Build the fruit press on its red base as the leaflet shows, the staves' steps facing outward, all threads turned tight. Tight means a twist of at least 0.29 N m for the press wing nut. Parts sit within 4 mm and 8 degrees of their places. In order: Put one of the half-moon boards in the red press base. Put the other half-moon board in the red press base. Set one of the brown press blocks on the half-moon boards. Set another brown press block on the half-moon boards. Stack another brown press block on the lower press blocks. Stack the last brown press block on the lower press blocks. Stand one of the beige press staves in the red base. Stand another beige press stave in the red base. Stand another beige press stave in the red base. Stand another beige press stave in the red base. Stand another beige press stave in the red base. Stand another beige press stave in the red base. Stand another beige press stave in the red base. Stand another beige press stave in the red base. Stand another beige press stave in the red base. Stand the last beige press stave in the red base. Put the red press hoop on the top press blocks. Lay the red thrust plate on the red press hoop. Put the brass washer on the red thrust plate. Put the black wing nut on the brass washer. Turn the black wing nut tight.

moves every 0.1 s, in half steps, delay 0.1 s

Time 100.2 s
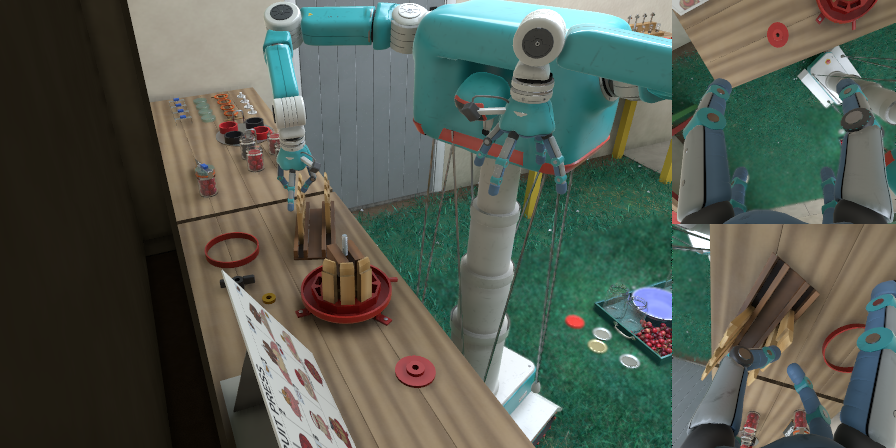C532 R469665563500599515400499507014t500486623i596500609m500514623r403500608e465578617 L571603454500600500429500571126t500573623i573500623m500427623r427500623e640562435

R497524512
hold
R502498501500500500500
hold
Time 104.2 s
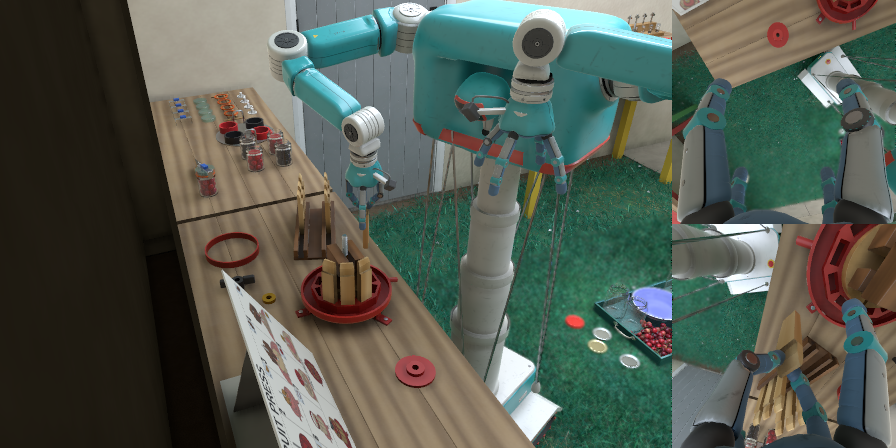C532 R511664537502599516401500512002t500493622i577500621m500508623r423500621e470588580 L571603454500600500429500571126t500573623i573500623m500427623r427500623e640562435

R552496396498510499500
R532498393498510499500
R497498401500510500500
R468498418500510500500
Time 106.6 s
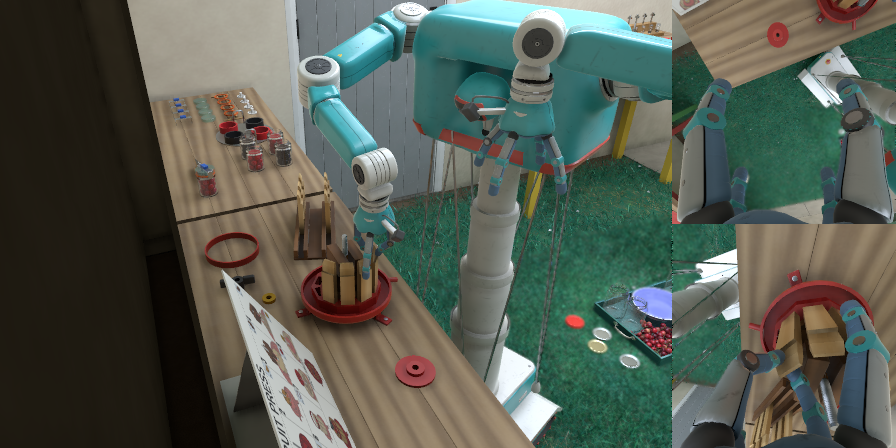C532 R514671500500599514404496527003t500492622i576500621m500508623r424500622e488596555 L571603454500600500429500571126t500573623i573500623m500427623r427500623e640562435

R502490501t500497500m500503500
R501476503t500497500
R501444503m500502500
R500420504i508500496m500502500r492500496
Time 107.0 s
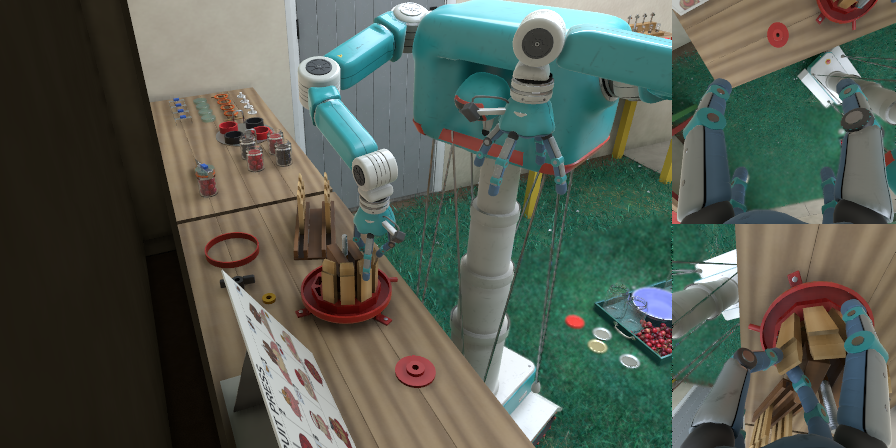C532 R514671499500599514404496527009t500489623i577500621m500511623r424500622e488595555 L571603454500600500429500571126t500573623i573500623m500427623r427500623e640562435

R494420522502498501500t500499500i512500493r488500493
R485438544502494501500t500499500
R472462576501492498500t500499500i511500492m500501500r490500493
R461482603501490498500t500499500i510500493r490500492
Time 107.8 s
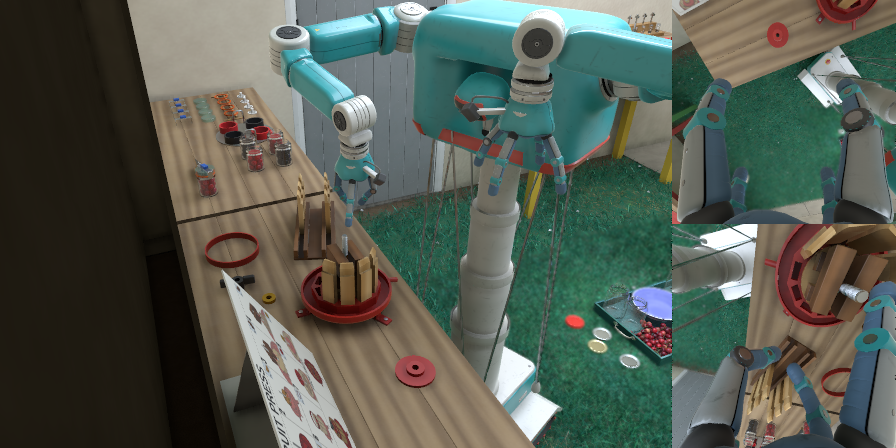C532 R504654528500599514401497516014t500487623i595500610m500514623r406500610e470583581 L571603454500600500429500571126t500573623i573500623m500427623r427500623e640562435

R459496618503488499500
R459498618501488498500
R457504617501488498500
R459510613503488499500
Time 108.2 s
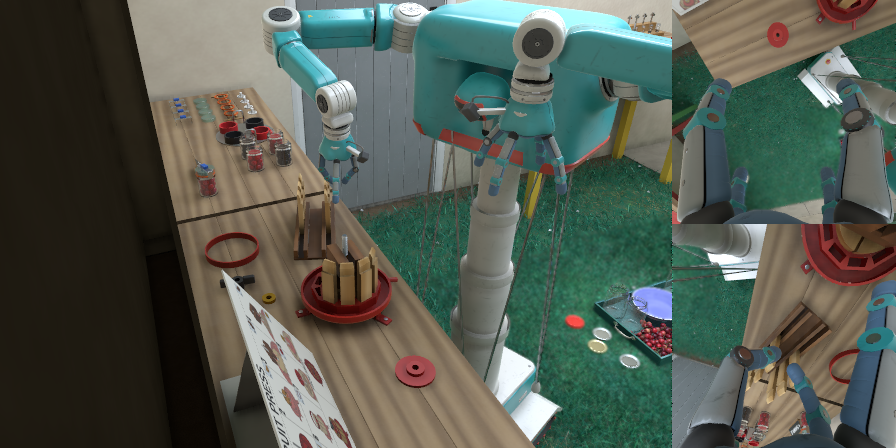C532 R496653550499599515400498508014t500487623i596500609m500514623r404500609e464577606 L571603454500600500429500571126t500573623i573500623m500427623r427500623e640562435

R467536597503490499500
R474560572501492498500
R484564541
R494554517500498500500
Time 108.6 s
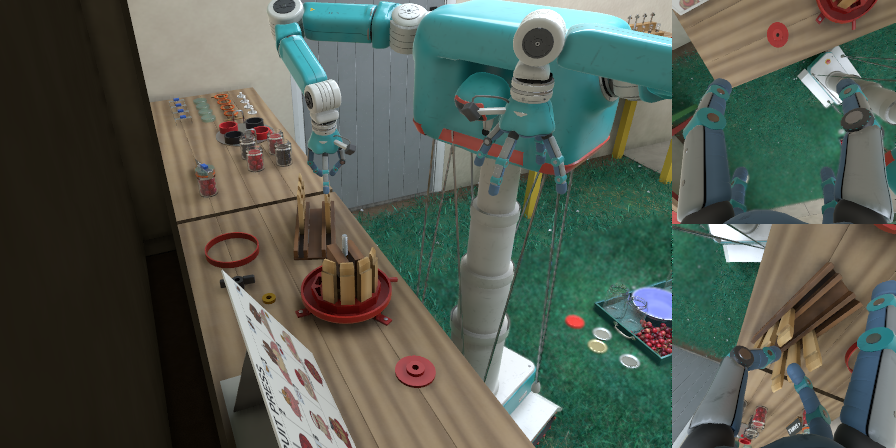C532 R487661574499599515400500499014t500487623i596500609m500514623r404500609e466577627 L571603454500600500429500571126t500573623i573500623m500427623r427500623e640562435

R500532504
hold
hold
hold
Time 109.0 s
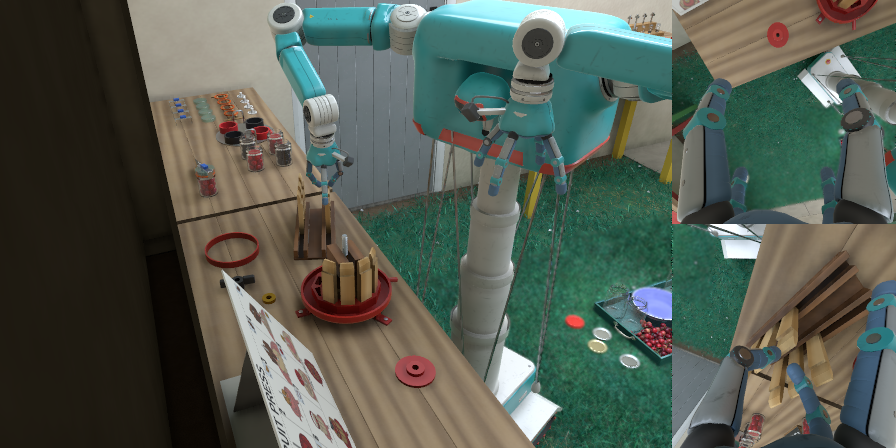C532 R486669576499599516400500498014t500487623i596500609m500514623r404500609e466581628 L571603454500600500429500571126t500573623i573500623m500427623r427500623e640562435

hold
hold
R500496500
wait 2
R500498500
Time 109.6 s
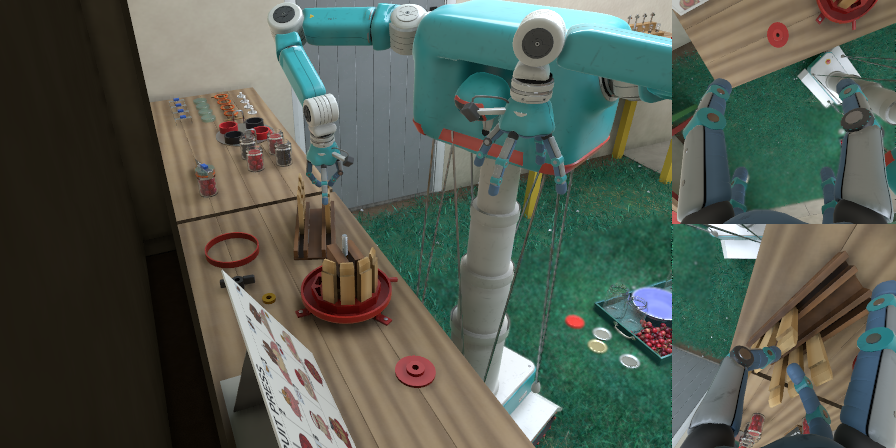C532 R486669576499599515400500498014t500487623i596500609m500514623r404500609e466581628 L571603454500600500429500571126t500573623i573500623m500427623r427500623e640562435

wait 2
R502518501t500498500m500502500
R503538499500502500500
R501540498
R500530500
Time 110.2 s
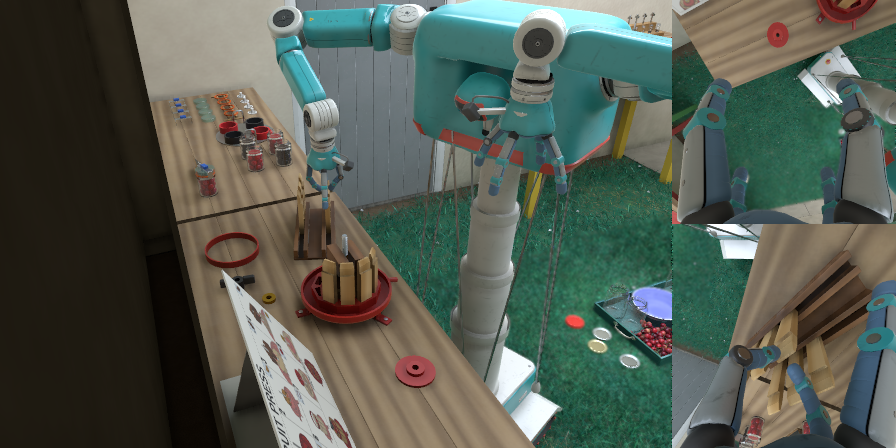C532 R486672576499599516400500498015t500486623i596500609m500514623r404500609e466584626 L571603454500600500429500571126t500573623i573500623m500427623r427500623e640562435

R502514501
hold
hold
R499498502
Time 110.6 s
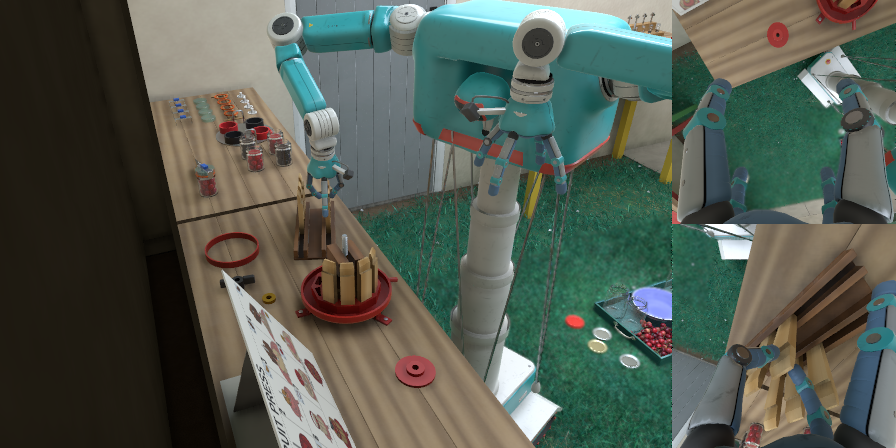C532 R486678576499599516400500499017t500485623i596500609m500516623r404500609e466587625 L571603454500600500429500571126t500573623i573500623m500427623r427500623e640562435

R499498502t500504500m500496500
Rm500495500
Rt500504500
Rt500504500m500495500
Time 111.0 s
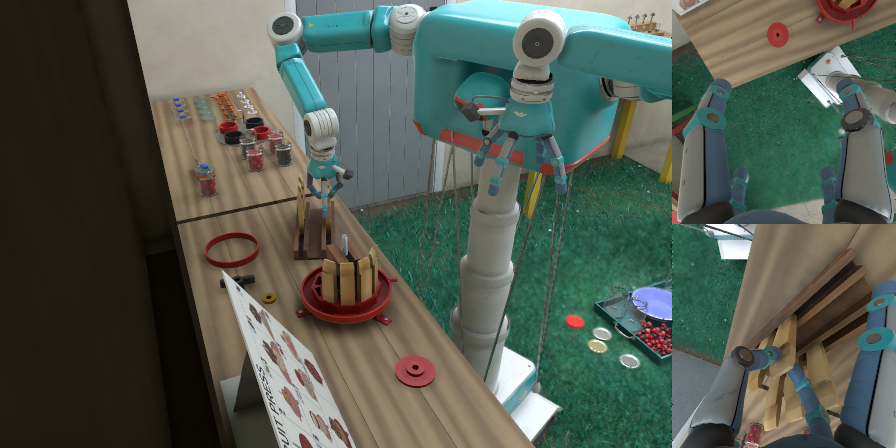C532 R486678576499599516400500499011t500488623i596500609m500513623r404500609e466587625 L571603454500600500429500571126t500573623i573500623m500427623r427500623e640562435

Rt500504500m500495500
Rt500504500m500495500
Rt500501500m500498499
Rt500506496i498500501m500489493r501500501
Rt500512492i495500504m500481487r504500503
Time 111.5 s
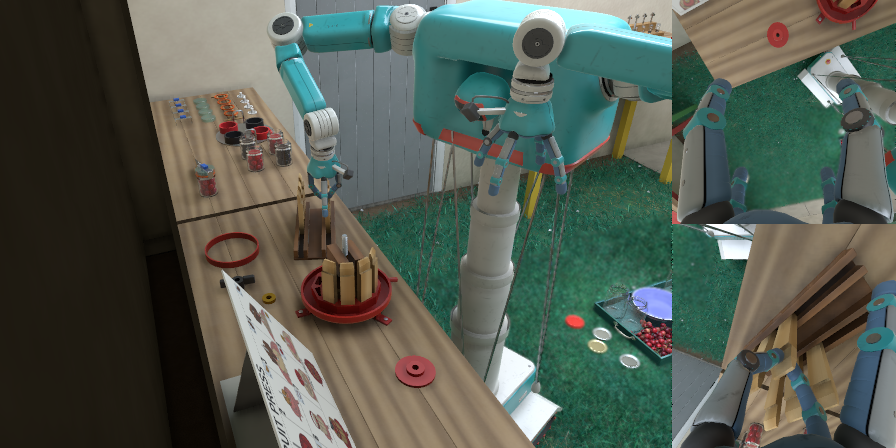C532 R486678576499599516400500499005t500491624i596500609m500509624r404500609e466586625 L571603454500600500429500571126t500573623i573500623m500427623r427500623e640562435

Rt500516489i495500504m500476483r505500504
R502494501i495500504m500478485r505500504
R502470501i495500504r505500504
R503444499i495500504m500478485r505500504
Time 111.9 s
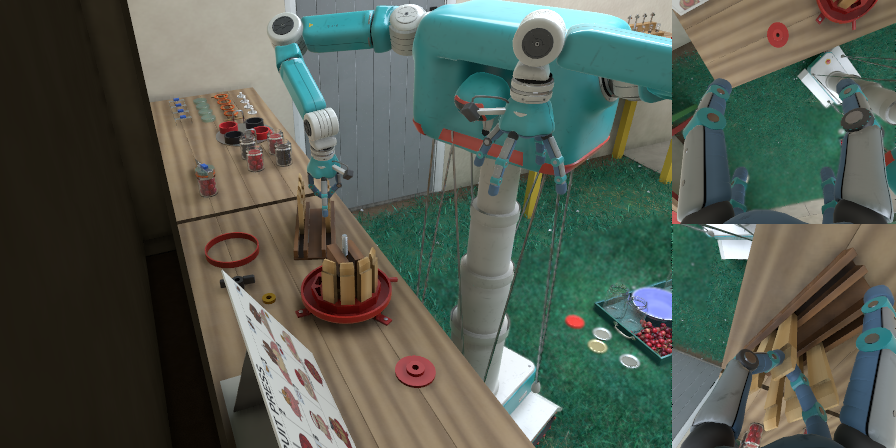C532 R486678576499599516400500499002t500492622i591500612m500508622r408500612e466586625 L571603454500600500429500571126t500573623i573500623m500427623r427500623e640562435

R511434487500498500500i494500504r506500504e497462496
R521440470500494500500i494500504r506500504
R538462440500490500500i494500504r506500504
R554484415500488500500i494500503r506500503
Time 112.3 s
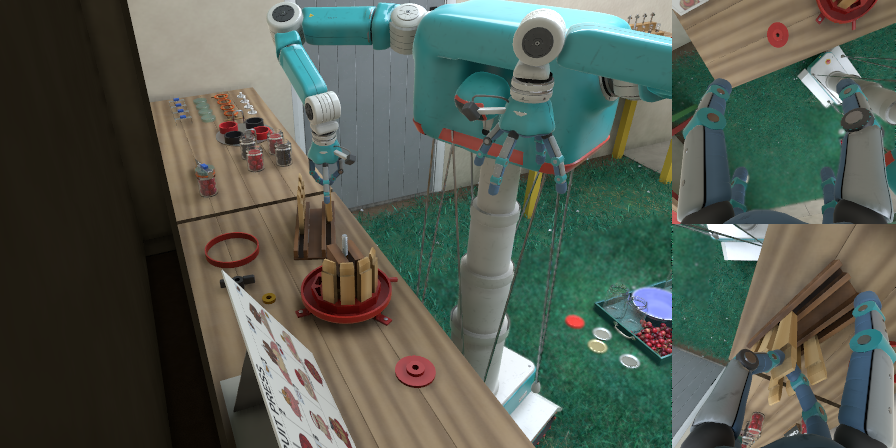C532 R488665573499599515400499497002t500492622i585500617m500508622r414500616e466580624 L571603454500600500429500571126t500573623i573500623m500427623r427500623e640561435

R563496402500486500500i494500503r506500503
R566498396500484500500i496500502r506500503
R567498397500484500500i496500502r505500502e520526370
R566496396500484500500e530516374
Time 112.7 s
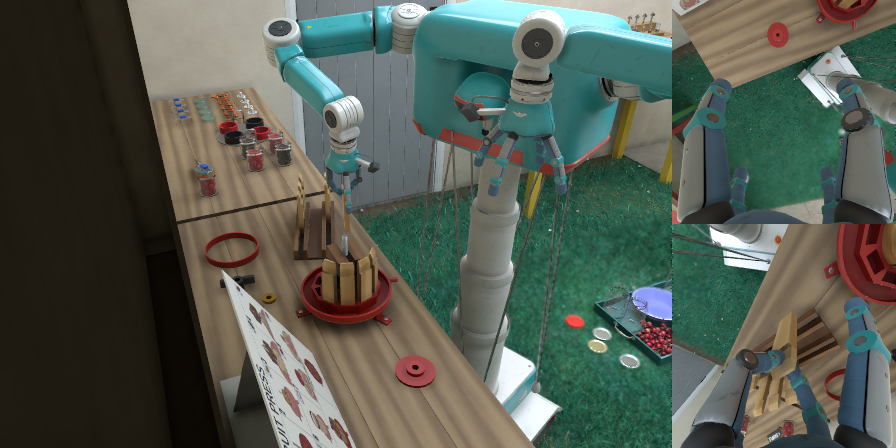C532 R499664555498599515401500488002t500492622i579500620m500508622r420500620e465586600 L571603454500600500429500571126t500573623i573500623m500427623r427500623e640562435

R562498394500484500500
R555498391499484502500
R540498388499484502500
R524498390500484500500
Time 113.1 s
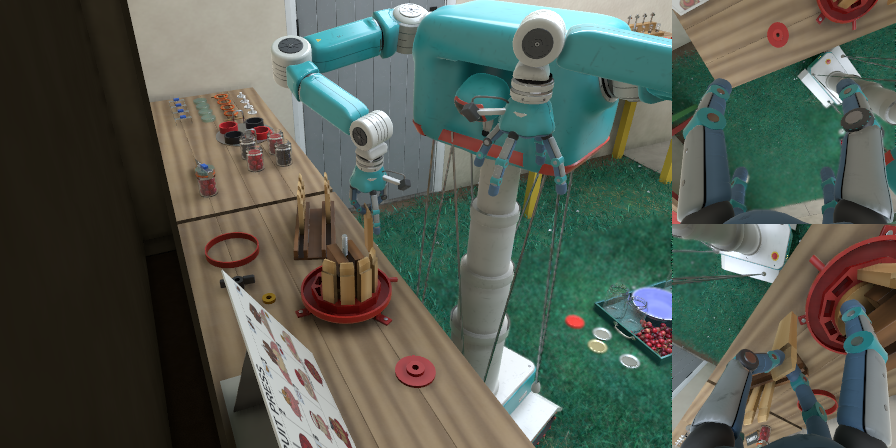C532 R513664529495599515403499475002t500492622i576500622m500508622r425500621e473590574 L571603454500600500429500571126t500573623i573500623m500427623r427500623e640562435

R507498412500486500500
R495498437497490501500
R492498470
hold
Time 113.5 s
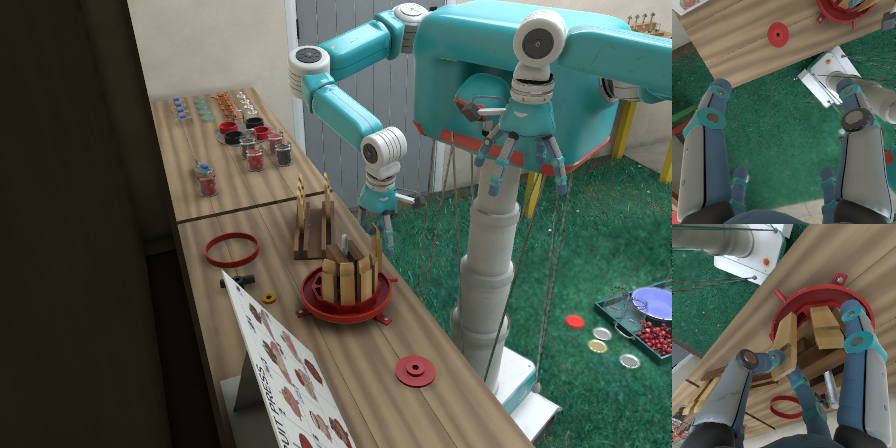C532 R516664510494599516406499466002t500492622i576500622m500508622r425500621e483591560 L571603454500600500429500571126t500573623i573500623m500427623r427500623e640562435

hold
R501498503500500500500
hold
hold
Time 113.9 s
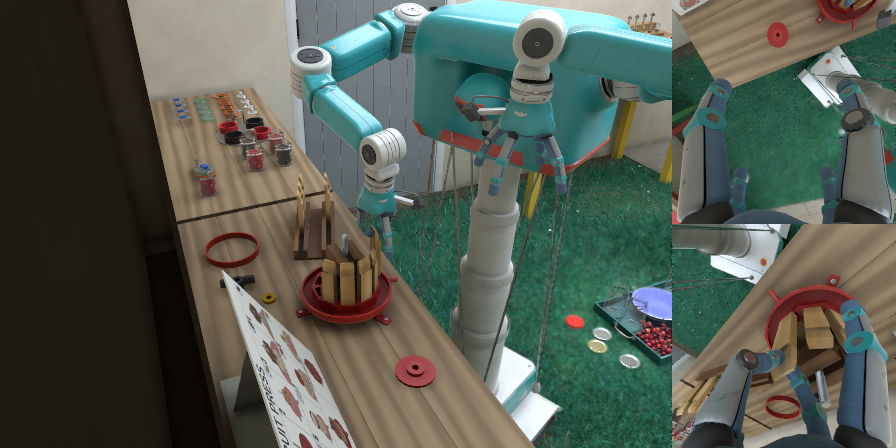C532 R515664508493599514406499465002t500492622i576500622m500508622r425500621e483591559 L571603454500600500429500571126t500573623i573500623m500427623r427500623e640562435

R496502500498500504500
R492506498497498507500
R496508500
R500508500499500502500
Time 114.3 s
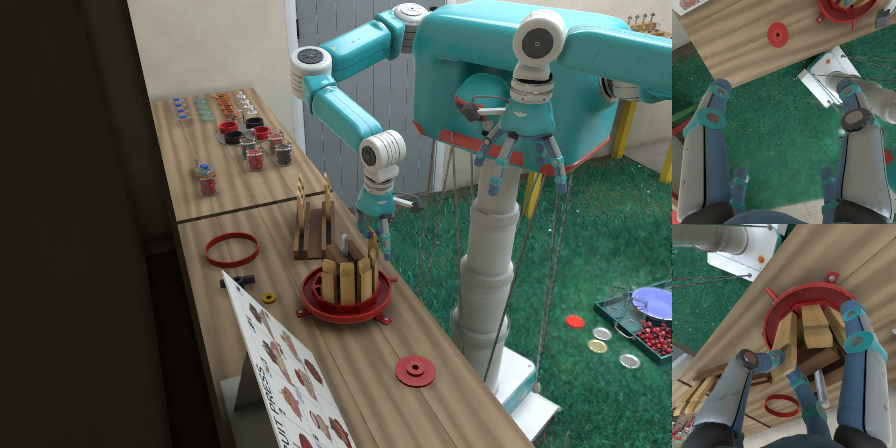C532 R514665507491599514407496465002t500492622i576500622m500508622r425500621e483591559 L571603454500600500429500571126t500573623i573500623m500427623r427500623e640562435

R500510500
R499510502
R501506503
hold
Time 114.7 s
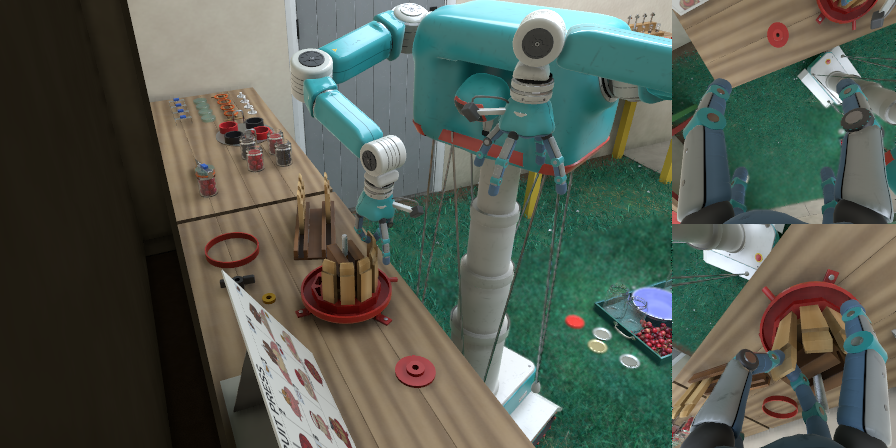C532 R513668507490599513407495465002t500492622i576500622m500508622r425500621e484592559 L571603454500600500429500571126t500573623i573500623m500427623r427500623e640562435

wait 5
R501498503
hold
hold
hold
R502512501t500508496m500488493
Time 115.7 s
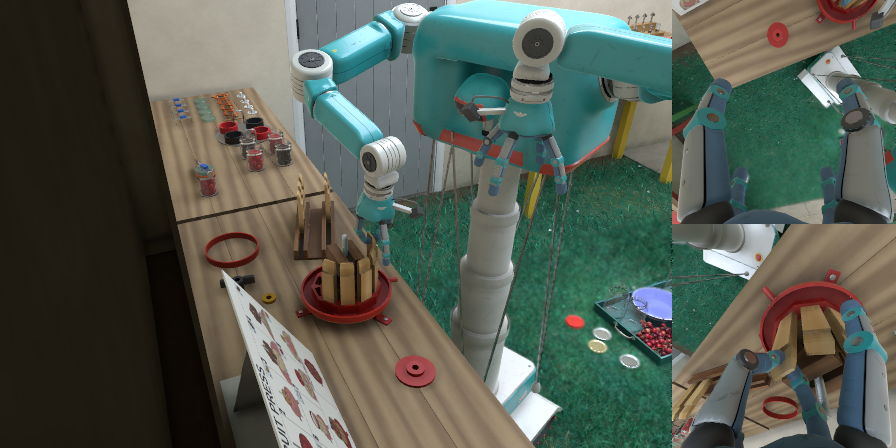C532 R513669508490599513407495465002t500492622i576500622m500508622r425500621e484593559 L571603454500600500429500571126t500573623i573500623m500427623r427500623e640562435

R502524501t500501500m500499500
R502520501t500498500m500501500
R502504501t500497500m500503500
R501490503t500497499
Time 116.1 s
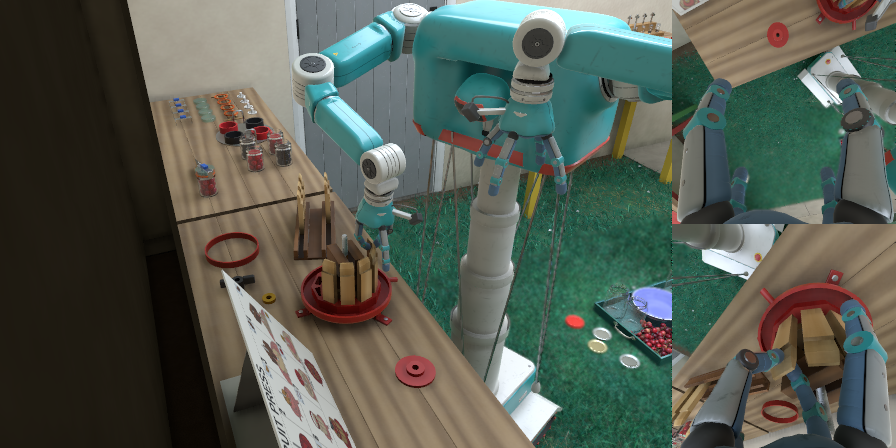C532 R513672507490599513407495465005t500491623i576500622m500509623r425500621e484595559 L571603454500600500429500571126t500573623i573500623m500427623r427500623e640562435

R501478503i501500499m500503500r499500499
R502456501t500499500i508500496r492500496
R500438504t500499501i513500493m500502500r489500494
R488446521500502500500t500499501i514500492m500502500r487500493
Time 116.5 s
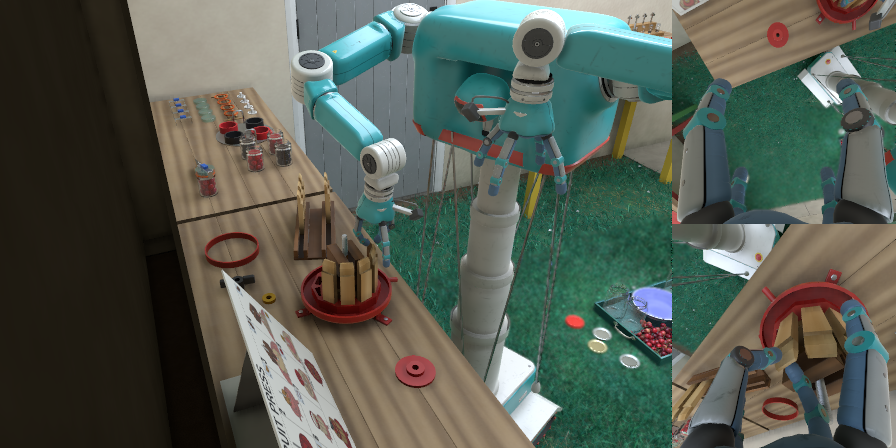C532 R513668508490599513407495465010t500488622i577500621m500512623r423500621e484592559 L571603454500600500429500571126t500573623i573500623m500427623r427500623e640562435

R473464542500506500500i511500493r490500494
R454482569501510498500t500499500i506500495r490500493
R441494589499514497500i504500497r492500494
R433498601499516497500i506500495r495500496
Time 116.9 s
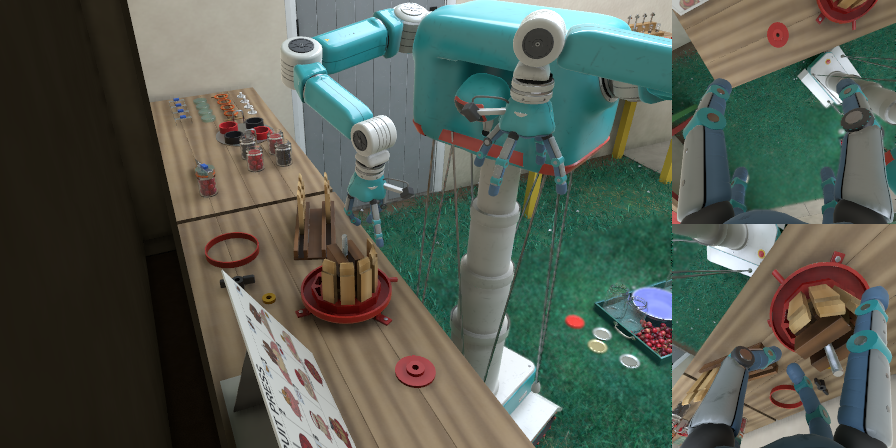C532 R509660514491599513406495467013t500487623i591500613m500513623r411500614e476587568 L571603454500600500429500571126t500573623i573500623m500427623r427500623e640562435

R433498601501514498500r497500498
R433498601501514498500i503500497r498500499
R434498599501514498500i502500498
R433498601501514498500
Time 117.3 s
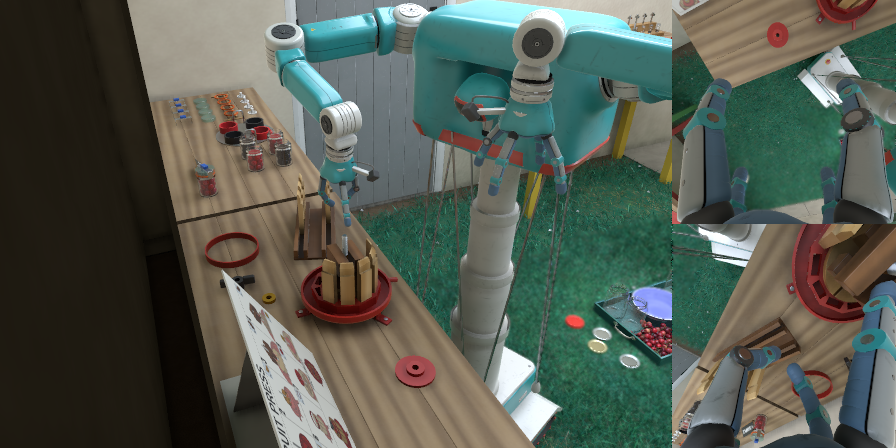C532 R495660535494599514403497478014t500486623i595500609m500514623r404500609e466584592 L571603454500600500429500571126t500573623i573500623m500427623r427500623e640562435

R434498599501514498500i501500499
R434496599501514498500
R435500598501514498500e509470600
R442512588501514498500
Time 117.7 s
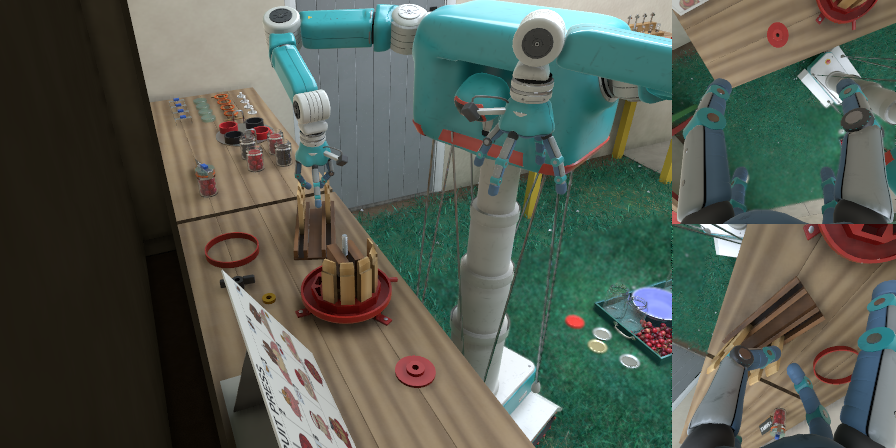C532 R479660560497599515401499490014t500486623i596500609m500514623r404500609e464579617 L571603454500600500429500571126t500573623i573500623m500427623r427500623e640562435

R453526570503512499500
R469540545
R486544520500502500500
R497528507
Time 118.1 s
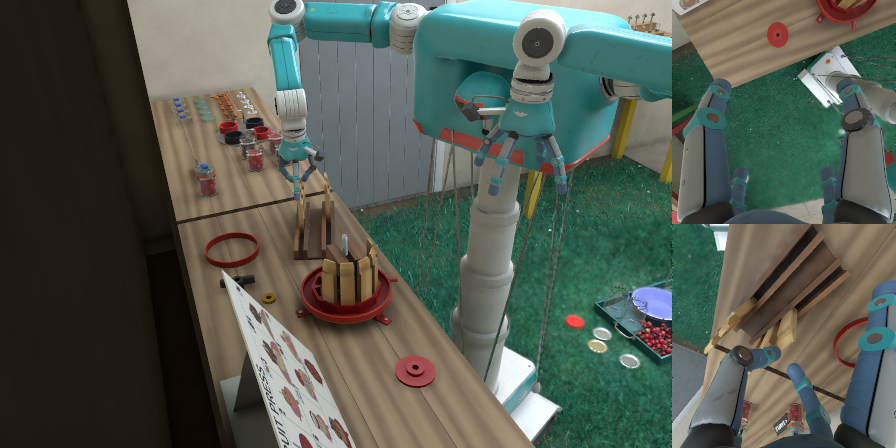C532 R469665575499599516400500498014t500486623i596500609m500514623r404500609e467577630 L571603454500600500429500571126t500573623i573500623m500427623r427500623e640561435

hold
hold
hold
hold
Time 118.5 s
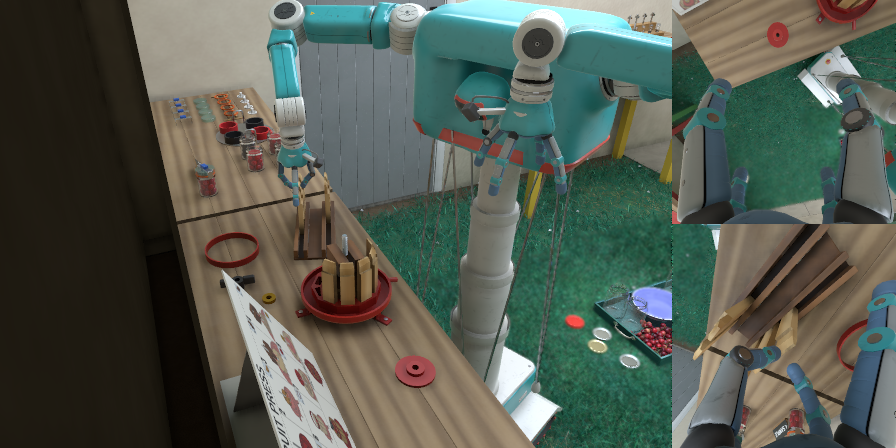C532 R468669576500599516400500498014t500486623i596500609m500514623r404500609e467579630 L571603454500600500429500571126t500573623i573500623m500427623r427500623e640561435

hold
hold
R501498498
hold
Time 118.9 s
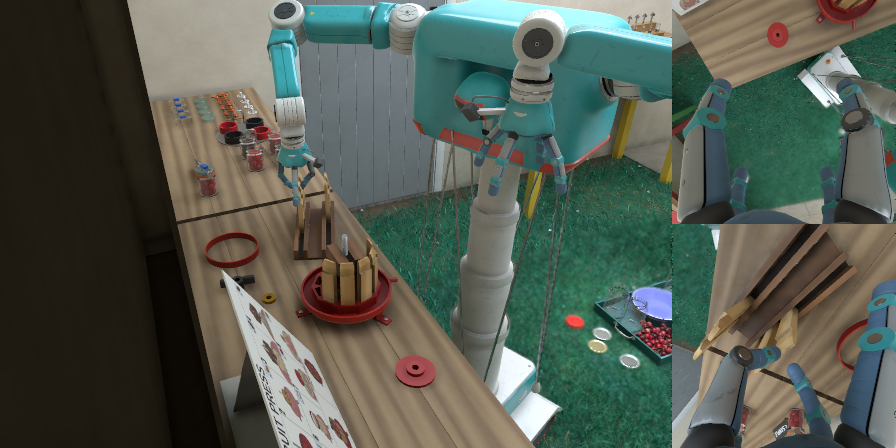C532 R468669576499599516400500498014t500486623i596500609m500514623r404500609e467579630 L571603454500600500429500571126t500573623i573500623m500427623r427500623e640561435

hold
hold
R502518501t500498500m500502500
R504536502500502500500
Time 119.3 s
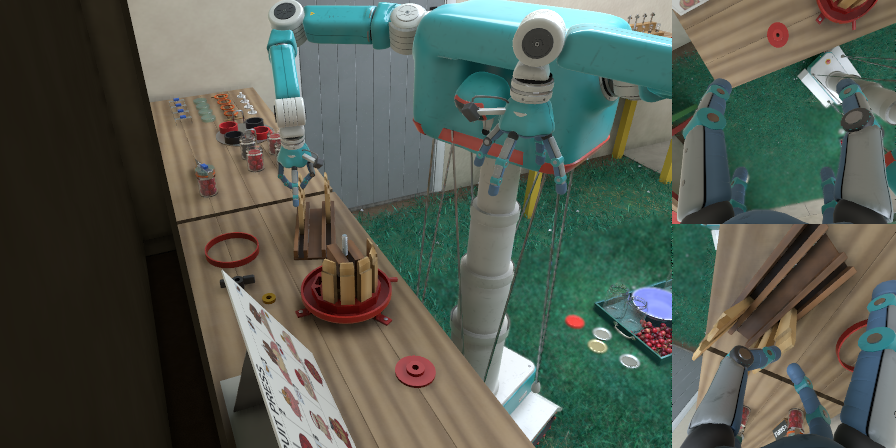C532 R468669576499599516400500498014t500486623i596500609m500514623r404500609e467580629 L571603454500600500429500571126t500573623i573500623m500427623r427500623e640561435

R504538502t500499500
R502528501
R502516501
R502504501
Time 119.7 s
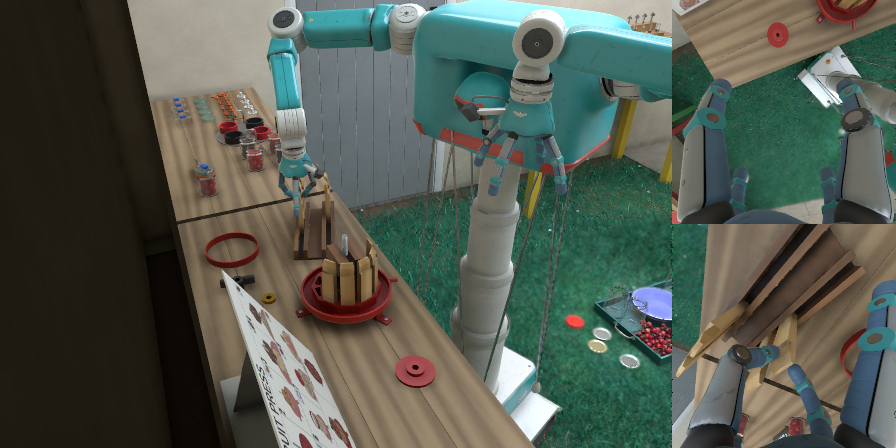C532 R468677576500599516400500499017t500485623i596500609m500515623r404500609e466584627 L571603454500600500429500571126t500573623i573500623m500427623r427500623e640561435

hold
hold
Rt500504500m500495500
hold
Rt500504500
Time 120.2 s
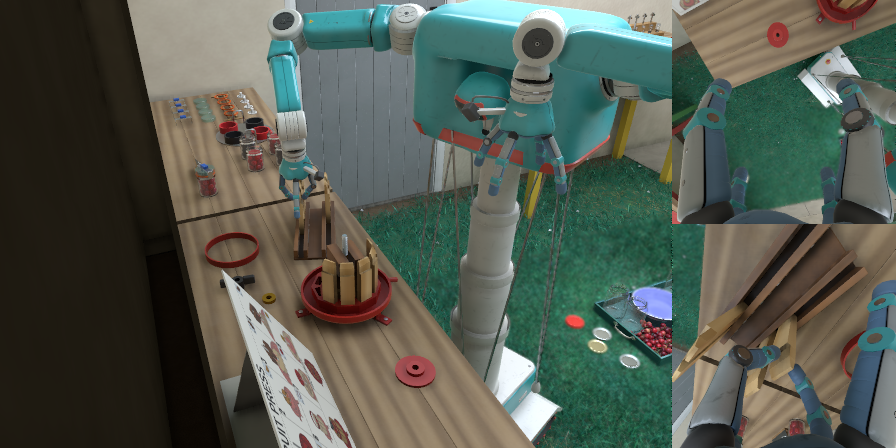C532 R468678576500599516400500499016t500486623i596500609m500515623r404500609e466585627 L571603454500600500429500571126t500573623i573500623m500427623r427500623e640561435

Rt500504500m500495500
Rt500504500m500495500
Rt500504500m500495500
Rt500502499m500495498
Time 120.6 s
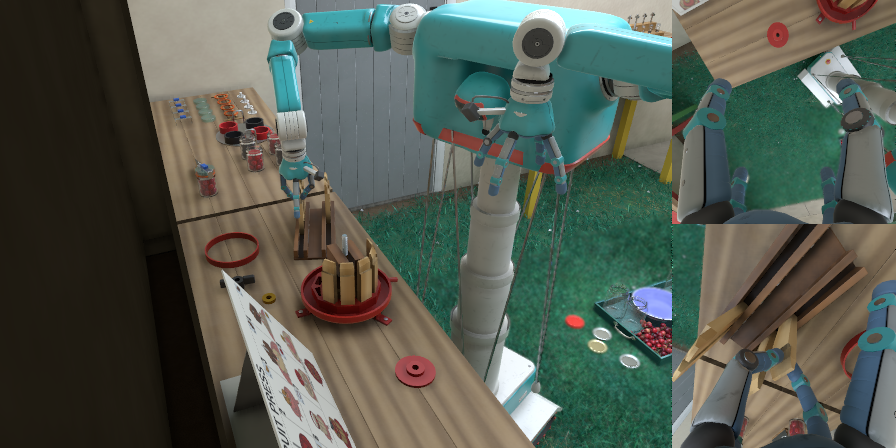C532 R468678576500599516400500499006t500491623i596500609m500510624r404500609e466585627 L571603454500600500429500571126t500573623i573500623m500427623r427500623e640561435

Rt500508495i497500503m500487492r501500501
Rt500514490i495500504m500479484r504500503
Rt500516489m500477483r507500505
R502484501t500516490i495500504r506500505
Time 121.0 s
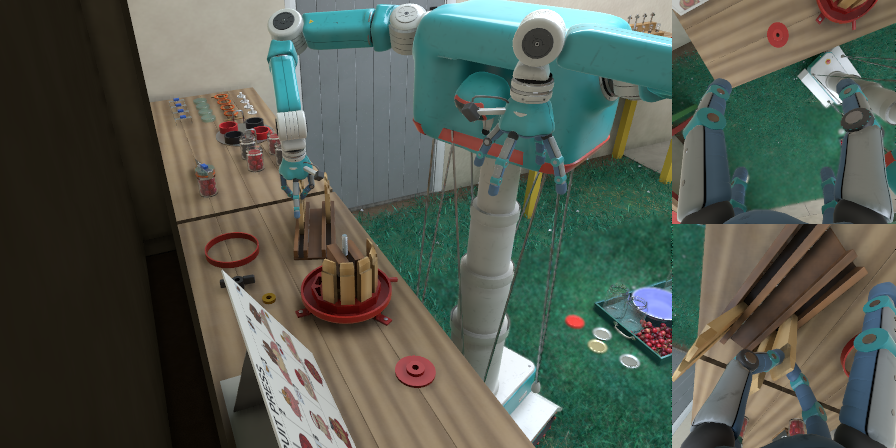C532 R468678576500599516400500499003t500491623i594500610m500508623r406500610e466585627 L571603454500600500429500571126t500573623i573500623m500427623r427500623e640561435

R502460501i495500504r505500504
R501440494500506500500i495500504r506500504
R498434481499516502500i494500504
R498448457496538505500i494500504m500478485r505500503
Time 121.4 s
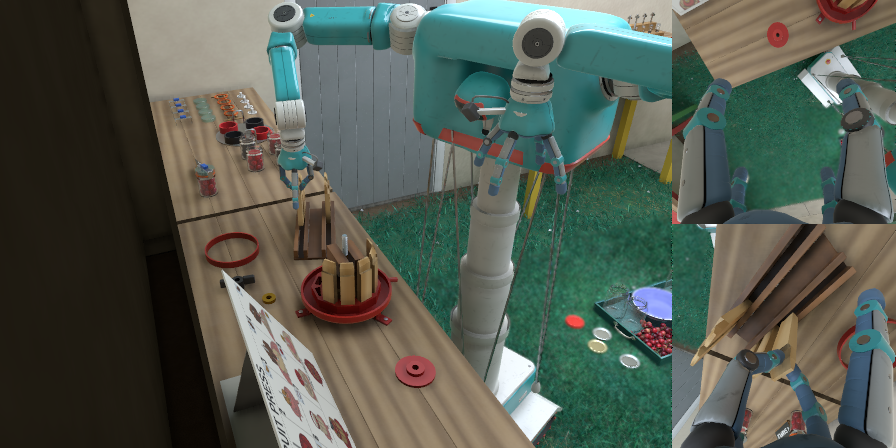C532 R468671575500599516400500500002t500492622i589500615m500507622r412500616e467581629 L571603454500600500429500571126t500573623i573500623m500427623r427500623e640561435

R498472426492564507500i495500503r505500503e491500454
R497490401492584507500i495500503r506500503e488514428
R495496391492594507500
R496496389492598507500i496500502
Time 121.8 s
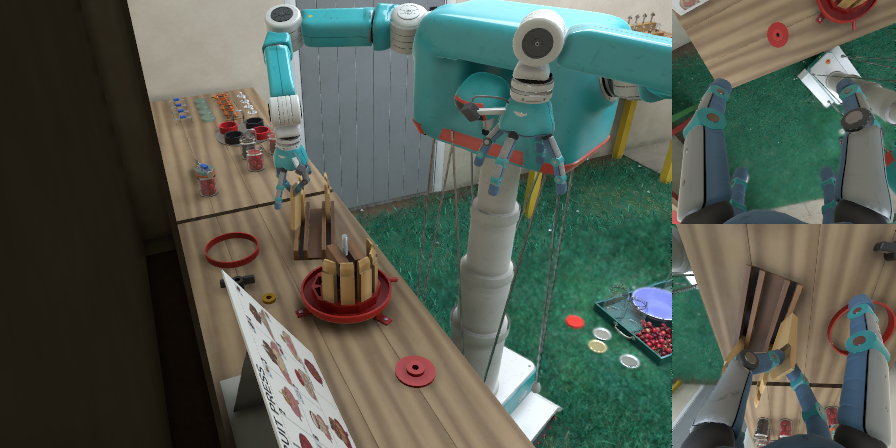C532 R467664560501599511410496543002t500492622i583500619m500508622r419500619e465580620 L571603454500600500429500571126t500573623i573500623m500427623r427500623e640562435

R497496387491600505500r504500502
R498498390490598502500
R498498390490598502500i498500501
R499496386491600500500
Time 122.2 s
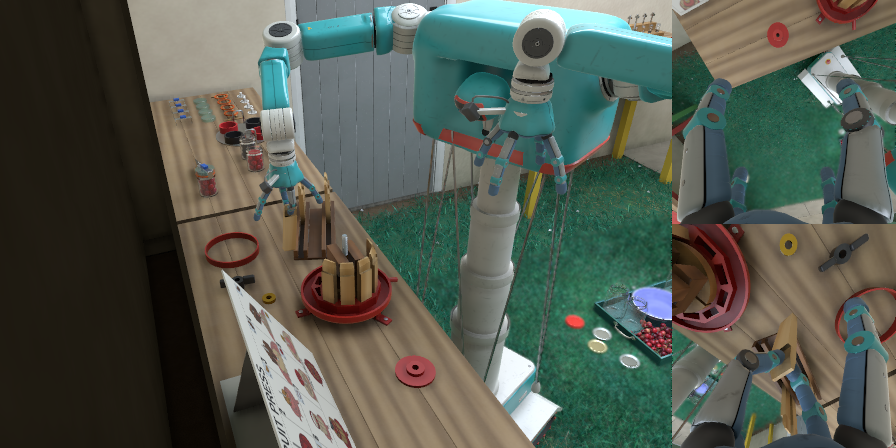C532 R466664533503600502470499595002t500492622i579500621m500508622r424500622e465586602 L571603454500600500429500571126t500573623i573500623m500427623r427500623e640562435

R503496388493600497500
R511496394494598495500
R521498401492598494500
R537496418493596492500
